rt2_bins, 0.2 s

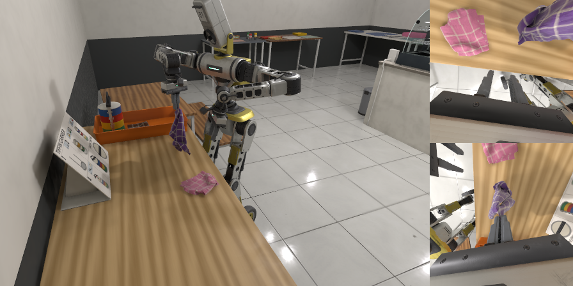R 470 91 303, 0 1 -100, 99 -12 0, 2. L 398 253 180, 14 -22 -97, -50 -86 12, 34. Base. Camera 1225 1047 760, -64 -60 -48, -68 73 0

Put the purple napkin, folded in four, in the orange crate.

0 128 128 128 128 128 128 246 128 132 129 130 126 111 173 128 128 128
